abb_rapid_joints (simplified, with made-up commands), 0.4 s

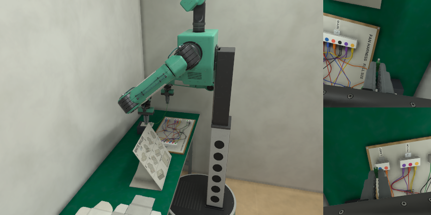R joints -15 24 6 108 25 -94 -89, 372 -410 163, 1 1 -100, -100 -3 -1, 6. L joints 52 22 -98 100 50 -79 0, 410 33 176, 0 4 -100, 100 7 0, 6. Torso joints 897. Base. Camera -165 1485 990, 27 -87 -41, -96 -29 -3
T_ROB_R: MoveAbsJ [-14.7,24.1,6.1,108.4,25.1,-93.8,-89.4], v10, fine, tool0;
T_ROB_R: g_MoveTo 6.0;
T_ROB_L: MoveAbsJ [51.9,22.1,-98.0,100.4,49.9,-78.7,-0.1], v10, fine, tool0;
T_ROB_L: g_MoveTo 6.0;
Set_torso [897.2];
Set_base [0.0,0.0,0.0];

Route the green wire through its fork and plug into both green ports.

T_ROB_R: MoveAbsJ [-28.7,23.7,13.0,111.9,26.7,-85.5,-91.2], v300, fine, tool0;
T_ROB_R: g_MoveTo 0.3;
T_ROB_L: MoveAbsJ [46.1,20.5,-103.4,105.0,41.3,-77.9,6.4], v300, fine, tool0;
T_ROB_L: g_MoveTo 0.0;
